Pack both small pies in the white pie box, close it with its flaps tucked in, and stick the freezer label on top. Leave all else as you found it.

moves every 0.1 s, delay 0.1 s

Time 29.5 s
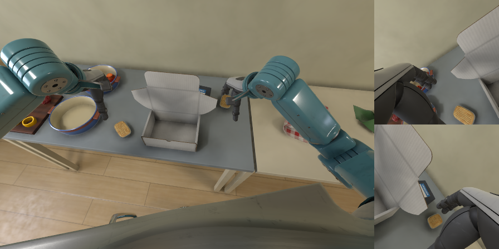C557 R539600337500600500481500598096t515488623i521606624m504606625e600586281 L441587327500600500519500402096t515512623i521394624m504394625e391565261

hold
R502500500t500506501i500494501m500494500
R505500500t500511501i500489501m500488500
R507500500t500507502i500495501m500496500
R507500500t500518502i500489501m500493500
R505500499t500503500i500498500m500497500
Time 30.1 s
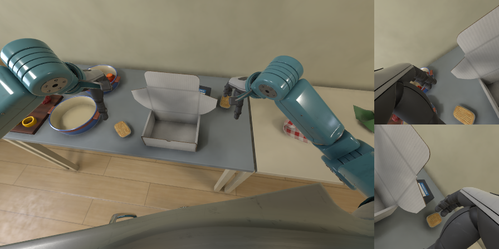C557 R541600337500600500481500598084t515499626i521596626m504598625e602586280 L441587327500600500519500402096t515512623i521394624m504394625e391565261

Rt500507501i500495501
R501500500t501517499i500488500m500492500
Rt500497499i500501500m500499500
Rt500505500i500496500m500497500
R500504500t500490499i500506499m500502500e499504500 L500503500e503508500
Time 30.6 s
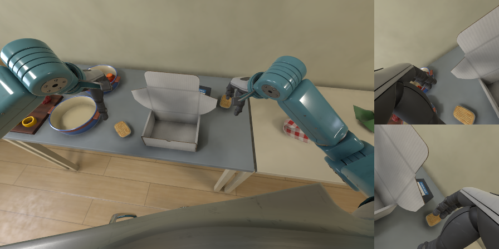C557 R542600337500600500481500598068t515508626i521589627m504592625e602586279 L441587327500600500519500402096t515512623i521394624m504394625e391565261

R500511500t500491499i500505499m500502500e497514499 L500511500e507523500
R500519501m500503500e495524499 L500519500e510536501
R500523501e495528499 L500523501e511541502
R500522500e495528500 L500522501e511540503
R500516500e495524501 L500517500e511535503
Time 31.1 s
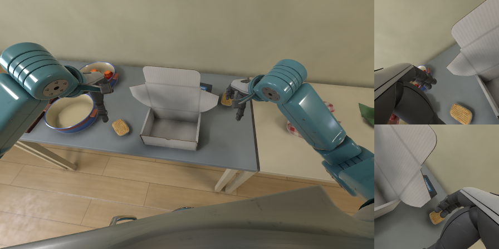C557 R543601335500600500481500598080t515499625i521594626m504594625e601588276 L441587325500600500519500402096t515512623i521394624m504394625e396573259

R500508499e495516501 L501508499e511525502
Re497506500 Le508512501
hold
hold
hold
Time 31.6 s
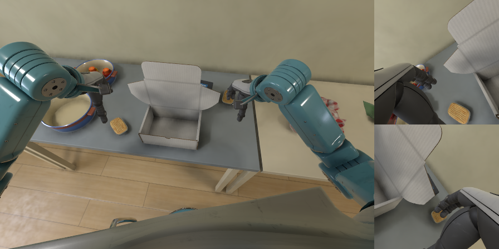C557 R543600334500600500481500598080t515499625i521594626m504594625e600589276 L442586324500600500519500402096t515512623i521394624m504394625e400577259

R499500501 L498505502500503500500t500499500i500501500m500501500
R498499501 L496510504500507500500t500494501i500506501m500507500
L493516507500511500500t500489501i500507501m500512500
R499499501 L491521509499515500500t500492501i500507501m500505500
L490524510499518500500t500495500i500506500m500505500
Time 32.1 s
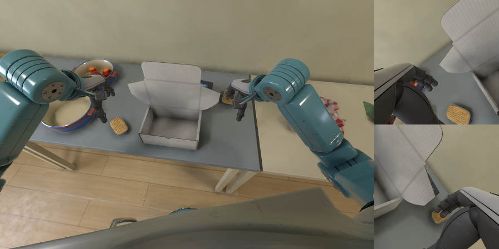C557 R542599335500600500481500598080t515499625i521594626m504594625e599589276 L439593327500600499504499400085t515503624i521402625m504403625e396577255

L490525511500519501500t500496500i500503500m500501500
L490525511500518501500t500490501i500506501m500504500
L490525511499518500500t500498500i500501500m500501500
L490525511500518500500t500502500m500501500
L490525511500518500500i500498499
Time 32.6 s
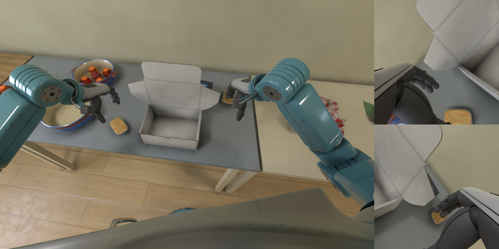C557 R542599335500600500481500598080t515499625i521594626m504594625e599589277 L434606332499600498470498405076t515498625i521407626m504405625e393577250

L491526510499518500500
L491526511499519500500
L491525511500519500500
L491525511500518501500
L491526510500518501500
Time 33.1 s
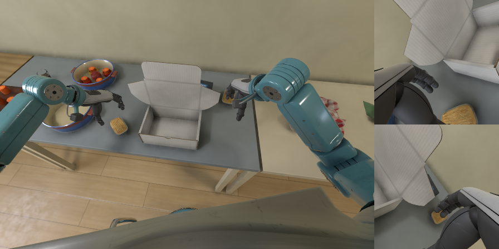C557 R542599335500600500481500598080t515499625i521594626m504594625e599589277 L429620338498600497440496420080t515500625i521406625m504405625e395577253

L491524509499517501500
L493519506499513500500
L496512504500509500500
L498506501501505501500
L500502500
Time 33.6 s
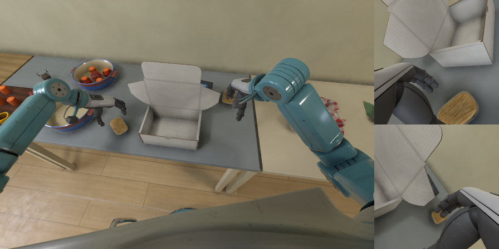C557 R542599335500600500481500598080t515499625i521594626m504594625e599589277 L426628341497600497424496435080t515500625i521406625m504405625e399577258

L500501500500500500500
hold
hold
L499510500t500498500i500504500m500503500
L499521500t500496500i500506500m500505500
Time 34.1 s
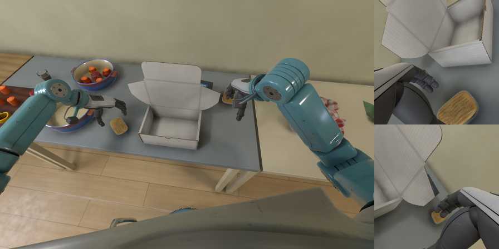C557 R542599335500600500481500598080t515499625i521594626m504594625e599589277 L426630341497600497424496435079t515500625i521406625m504406625e399577259

L499529500i500506500m500505500
L499531500500500501500t500496500i500506500m500505500
L500525499t500496500i500506500m500505500
L500516500t500496500i500506500m500505500
L500507500500500500500t500496500i500506500m500505500
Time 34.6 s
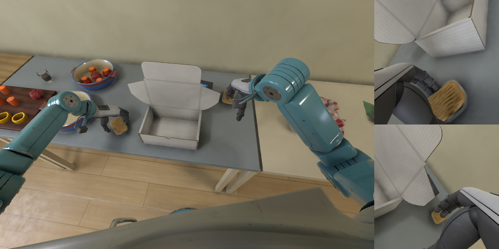C557 R542599335500600500481500598080t515499625i521594626m504594625e599589277 L425643341496600497424495435064t515494625i521416625m504414625e404581259

Lt500496500i500505500m500505500
Lt500496500i500505500m500505500
Lt500496500i500505500m500505500
Lt500496500i500505500m500505500
Lt500501500i500499500m500505500
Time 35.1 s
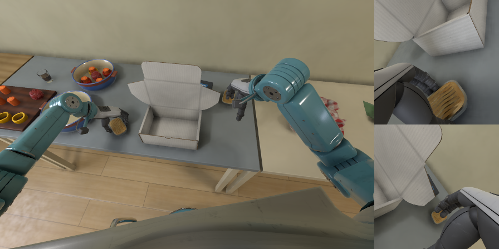C557 R542599335500600500481500598080t515499625i521594626m504594625e599589277 L425644341496600497424495435053t515490625i521423625m504422625e404581259

Lt500499500i500500501m499500500
Lt500495500i500502500m500500499
L500499500t500492499i500505499m500501499
L500497500i500504499
L500489500t500493500i500505500m500504500
L501481500t500494500i500505500
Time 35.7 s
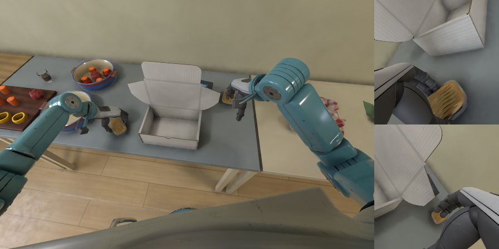C557 R542599335500600500481500598080t515499625i521594626m504594625e599589276 L425643341496600497424495435050t515488624i521423625m504422625e403580259

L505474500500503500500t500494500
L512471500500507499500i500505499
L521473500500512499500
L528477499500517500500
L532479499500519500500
